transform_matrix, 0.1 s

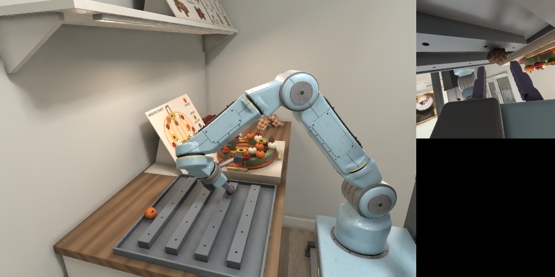R 469 93 931, -43 -51 -75, 65 -75 13, 40. Base. Camera 291 802 1363, 30 -89 -34, -95 -31 -4
matrix: 0.627 0.650 -0.428 0.469 0.429 -0.748 -0.507 0.093 -0.650 0.134 -0.748 0.931; gripper: 0.040
base: 0.000 0.000 0.000

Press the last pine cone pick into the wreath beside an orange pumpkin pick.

matrix: 0.445 0.829 -0.338 0.465 0.523 -0.547 -0.653 0.092 -0.727 0.114 -0.678 0.931
